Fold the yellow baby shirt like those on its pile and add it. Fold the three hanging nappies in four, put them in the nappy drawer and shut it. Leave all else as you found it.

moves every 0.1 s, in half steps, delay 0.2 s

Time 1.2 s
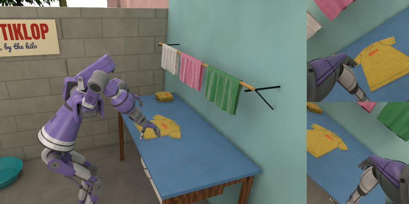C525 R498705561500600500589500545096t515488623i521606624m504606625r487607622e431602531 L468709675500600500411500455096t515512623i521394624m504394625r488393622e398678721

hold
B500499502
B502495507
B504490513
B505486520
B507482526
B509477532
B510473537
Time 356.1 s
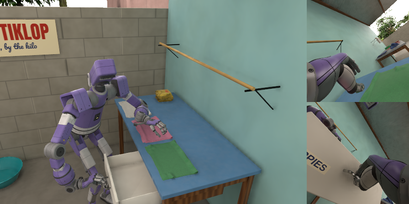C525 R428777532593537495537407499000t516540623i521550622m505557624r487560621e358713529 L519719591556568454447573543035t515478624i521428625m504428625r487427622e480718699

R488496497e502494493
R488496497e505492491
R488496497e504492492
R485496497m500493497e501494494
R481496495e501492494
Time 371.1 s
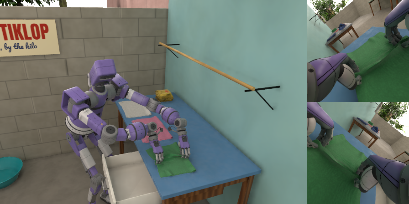C525 R515749559501600500540500409008t517544617i520565623m504569623r488573622e437694547 L556749572500600499476501597007t517455618i521437623m504430623r487427622e506692652

Rt499493503m500499501r500494500 Lt499507504i500499501r500504500
Rt499494502i500501501 L501510502t499506502i500498501r500503500
R498508501t499495502i500502501r500498500 Lt499505501i500497501r500501500
Rt499491502i500504501m500503501r500503500 Lt499508501i500494501m500498501r500497500
Rt499487502i500506501m500505501r500507500 L501510504t499512502i500492502m500496501r500493500
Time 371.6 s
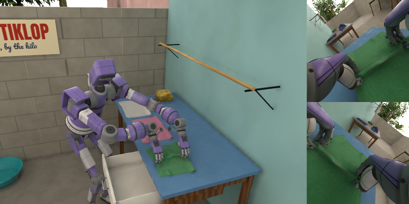C525 R515749559501600500540499409012t516538622i521564624m504565624r488564622e437694547 L556749571501600499476501597012t516463622i521438624m504433624r487436622e506693652

Rt500486502i500506501m500506501r500507500 Lt499512502i500491502m500496501r500493500
R500508500t500487502i501506501m500505502 Lt500512501i500492501m500496501
Rt500489502m500504502 Lt500511501i501492501m500497501
R500508500t500490501 Lt500509501i501493501
Rt500492501i500502501m499503501 L500510503
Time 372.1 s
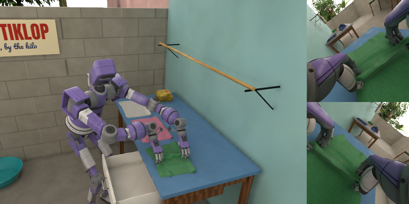C525 R515748559501600500540500409030t515526624i521571625m504570625r487571622e437694547 L556749572501600499476501597030t515475624i521431625m504429625r487429622e506692652

R500508500t500502500i500499500m500501500r500496500 Lt501497500i500500501m499500500r500504500
Rt501512498i499494499m500498499r500495500 Lt502483497i500508499m500504499r500505500
Rt502521495i499489497m500495498 L501510502t503472492i499515496m500508498
R499506498t502524493i499487497m500493499 Lt503472490i499517495m500509497r500503500
Rt502523491i500487496m500493498r500498500 Lt502482493i499512496m500508498r500504500
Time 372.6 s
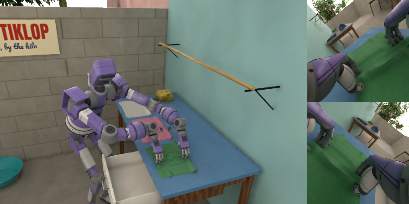C525 R515748559501600500540500409026t515528623i521569625m504569624r487567622e437694547 L556749572501600499476501597022t516469623i521433625m504430625r487433622e506692652

R498504501t501513495m500495499r500497500 L500506503t500492498i500506499m500505500r500504500
Rt500505499i500494499m500498500r500496500 Lt499498501i500504500m500502501r500504500
R500506500t500500501i500497500m500499501 L500508503t499502502i500503500r500504500
Rt499497502i500498500m500500501r500497499 L500510503t499504502i500502500r500504500
R500508500t499496502i500499500m500500501r500497499 Lt499505502i500501500
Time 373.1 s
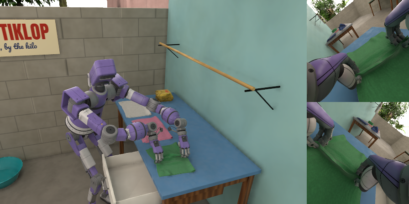C525 R515749559501600500540500409005t516543620i521562623m504563623r487564622e437694547 L556749572501600499476501597002t517456620i520440624m504438624r487437622e506692652

Rr500498500 Lt499505502m500500501
Rt499494502i500501501m500502502r500501500 Lt499507502i501498501m500499501r500498500
Rt499493503i500505502m500503502 Lt499509503i501496502m500499502r500495500
Rt500499501i500501501m500501501r500499500 Lt499509503
R500508500t501506498i500497499m500499500 Lt499508502i500495502
